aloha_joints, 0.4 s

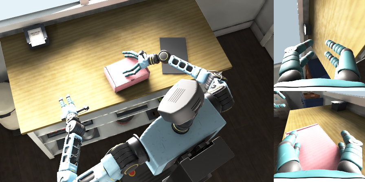R joints 24 36 -38 84 105 -36 22, 575 -89 95, 49 81 -33, 85 -52 -3, 110, tips 19 -63 131, 19 63 131, -19 63 131, -19 -63 131. L joints -8 68 -19 121 6 -29 66, 528 293 133, 87 -17 -46, -47 -3 -88, 30, tips 18 23 131, 19 -23 131, -19 -23 131, -19 23 131. Torso joints 707. Base. Camera -146 391 1600, 33 -27 -91, -54 -84 5
[-0.143, 1.191, -0.324, 2.120, 0.103, -0.514, 1.160, 0.27, 0.018, 0.023, 0.131, 0.019, -0.023, 0.131, -0.019, -0.023, 0.131, -0.019, 0.023, 0.131, 0.425, 0.620, -0.657, 1.464, 1.837, -0.623, 0.375, 0.98, 0.019, -0.063, 0.131, 0.019, 0.063, 0.131, -0.019, 0.063, 0.131, -0.019, -0.063, 0.131, 0.707, 0.000, 0.000, 0.000]

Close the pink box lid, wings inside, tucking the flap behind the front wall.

[-0.143, 1.291, -0.255, 1.846, 0.224, -0.308, 1.188, 0.27, 0.018, 0.023, 0.131, 0.019, -0.023, 0.131, -0.019, -0.024, 0.131, -0.019, 0.024, 0.132, 0.423, 0.617, -0.657, 1.461, 1.837, -0.620, 0.372, 0.98, 0.019, -0.063, 0.131, 0.019, 0.063, 0.131, -0.019, 0.062, 0.132, -0.019, -0.062, 0.132, 0.706, 0.000, 0.000, 0.000]
